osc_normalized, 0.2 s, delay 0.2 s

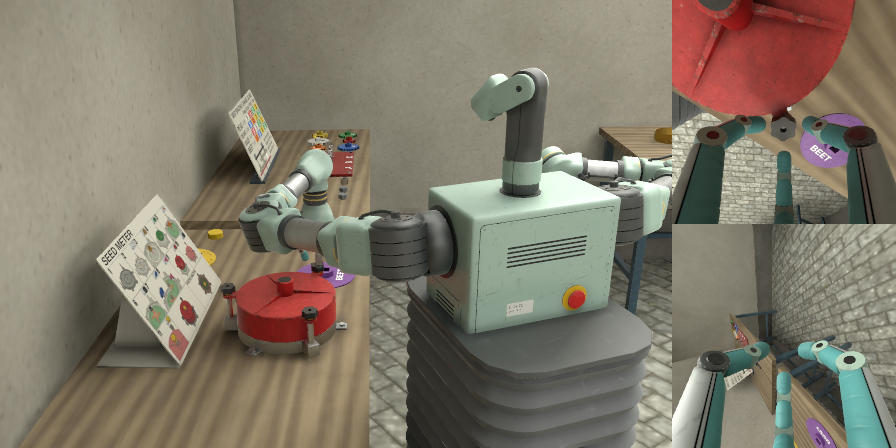R 557 -354 235, 79 -21 -58, -35 61 -71, 38, tips 0 -27 147, 23 14 146, -23 13 146. L 587 214 133, 0 0 -100, 65 76 0, 48, tips 0 32 147, 27 -16 146, -27 -15 147. Base. Camera -939 618 844, 89 -27 -37, -30 -95 -3

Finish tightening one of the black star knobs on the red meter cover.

[0.000, 0.000, 0.000, 0.000, 0.000, 0.000, 0.47, 0.000, 0.000, 0.000, 0.000, 0.000, 0.000, 0.000, 0.000, 0.000, 0.001, 0.001, 0.005, 0.000, 0.000, 0.000, 0.32, 0.000, 0.000, 0.000, 0.000, 0.000, 0.000, 0.000, 0.000, 0.000, 0.000, 0.000, 0.000]
